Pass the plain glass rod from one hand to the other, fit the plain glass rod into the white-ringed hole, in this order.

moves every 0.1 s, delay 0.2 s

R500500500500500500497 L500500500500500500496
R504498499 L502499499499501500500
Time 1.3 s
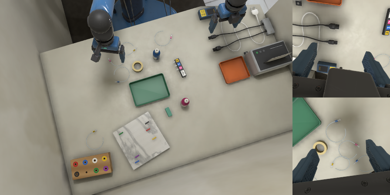C580 R457718328500598482401503513094e457685415 L576713361503599487403500476094e552673443

R511494498500500499494 L505497498499502500492
R523489497500500497500 L509494495498504500500
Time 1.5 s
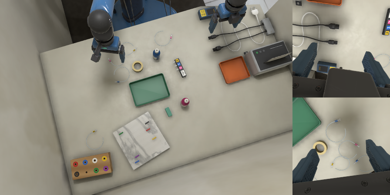C580 R458718328500598482401503513094e457685414 L577712361503599487403500476094e552673443

R535484495500499495496 L514491492496506500490
R542481493500499494500 L518489490495507501500
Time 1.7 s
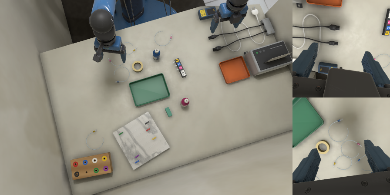C580 R463716327502598482401505514088e457685413 L579711360502599485402499479086e553673442

R545479493500499494496 L519489490495507501496
R546479493500499494500 L519489490495508500500
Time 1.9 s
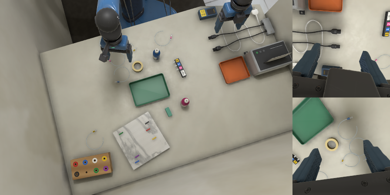C580 R472712326506598482401509513085e458685409 L582709358501598482401498484082e555672441

R547478493500499494497 L519488490495508500495
R547478493500499493500 L519488490495508500500
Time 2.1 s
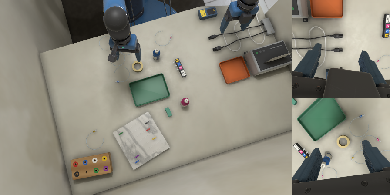C580 R482707325511598482402513512081e459685405 L587707356500598478400497491078e558670440

R546478493500500493497 L519488490495508500496
R546478493500499493500 L519488490495508500500
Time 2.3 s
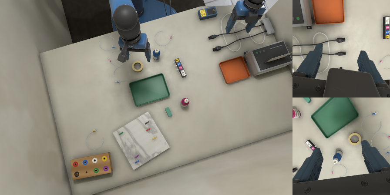C580 R493702323515597482402517511078e462684400 L591704354498597474400497497073e560669439

R547479492499499494497 L519488489495508501496
R547479492500499494500 L519488490495508501500
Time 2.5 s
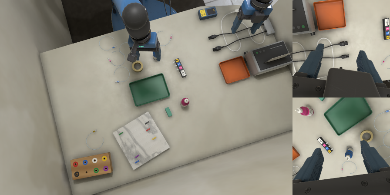C580 R503697322520596482403522511075e465682395 L595701351496596471400497503069e563667437

R546478493500499493496 L519488490495508500496
R546477493500499493500 L519488490495508500500
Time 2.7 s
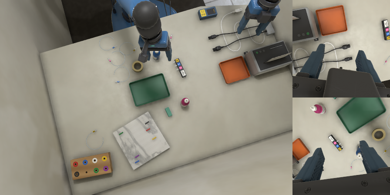C580 R513693320524595482404526510072e470681390 L600699349493594468401496509065e567665436

R546478493500499494497 L519487490495508500496
R546478493499499494500 L519487490495508500500
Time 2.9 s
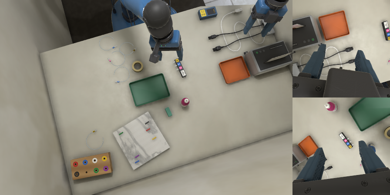C580 R524688319529594483405531510068e474678386 L604696347491593465401497516061e570662434

R547478493499500493497 L519488490495507501495
R546478493500500493500 L518488490495508501500
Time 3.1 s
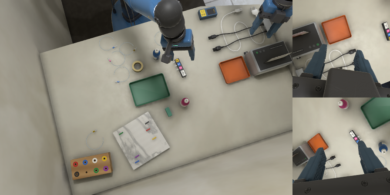C580 R534683317533593482407535509065e479675382 L608693344489592462403497522057e573659432

R546477493500499494500 L519488490495508500500
R545478493499499494500 L518488491495507500500
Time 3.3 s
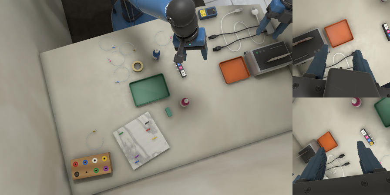C580 R544678316538591482409540509062e484672378 L612691342486590459404497528052e577656431

R543479494499499494500 L517488492495507500500
R534483495500499495500 L514490493496506500500
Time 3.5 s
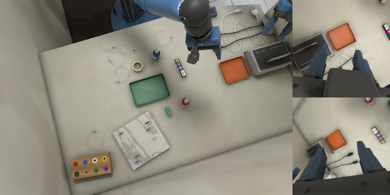C580 R554673314541589482410543508062e490668375 L616689340483589457406498534052e580652429

R523488496500500496500 L510493495497504500500
R513493498 L505496497
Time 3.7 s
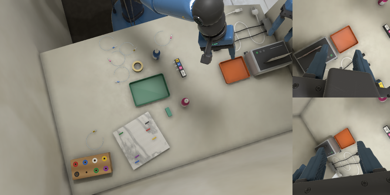C580 R563670313545588483412546508062e494665372 L620686338481587455408500538052e583648428

L501498499499501500500
hold
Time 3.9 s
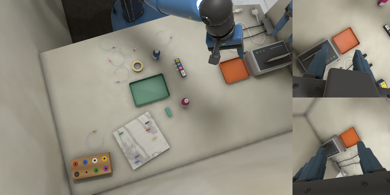C580 R566668312546587483413548508062e496663372 L621686338480587454408500540052e584646427

hold
hold
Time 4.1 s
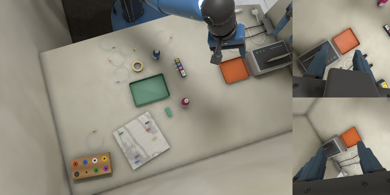C580 R566668312546587483413548508062e496663372 L621685338480586454409500540052e585646427

hold
B500500499
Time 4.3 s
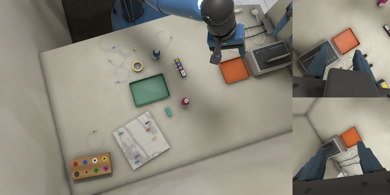C580 R566668312546587483413548508062e496663372 L621685338480586454408500540052e585646427

B502497492
B506492480
B509486467
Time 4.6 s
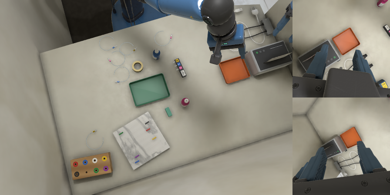C580 R566668312546587482413548508062e495663371 L621685337480586454409500541052e584646426

B512481454
B514477444
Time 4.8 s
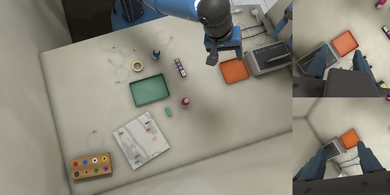C580 R560667308545587480413548511062e489663368 L616685331478586454410500544052e581647418

B516474436
B517471430
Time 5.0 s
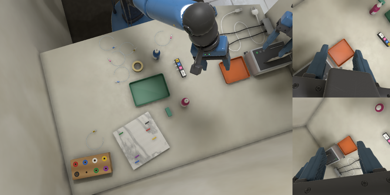C580 R545668297544587477414548518062e479663362 L603685315474586456414500551052e575647404

B518470428
L499498502 B518470427
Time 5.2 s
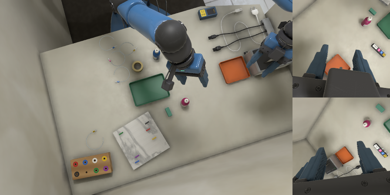C580 R525668284541587473417548527062e466663356 L584686296470586460420500560052e565646388

B518471428
B516473433
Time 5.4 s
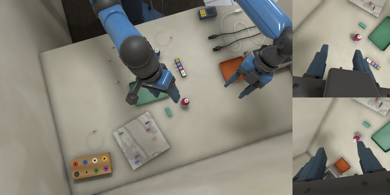C580 R502668273538587468420548536062e451663351 L562686279466586463427500568052e554646372

B515476441
L501498502500500500500 B513480450
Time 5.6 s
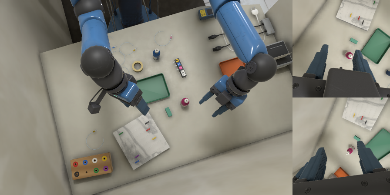C580 R478668265535587464425548545062e437663349 L538686264462586467435500576052e541646358

L502498503 B510485461
B506490474
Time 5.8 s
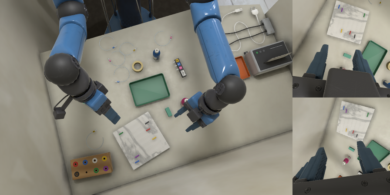C580 R458668260532587462429548551062e426663348 L518686254459587471442500581052e531646349

B503495487
hold
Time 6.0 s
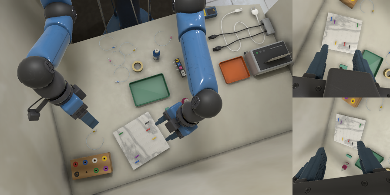C580 R446668259530587460432548555062e420663348 L506686250458587473446500584052e525646344

hold
hold
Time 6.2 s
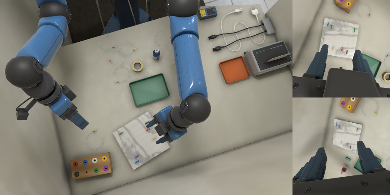C580 R443668259529587460433548556062e419663348 L503685249458587474447500585052e524646344

hold
hold
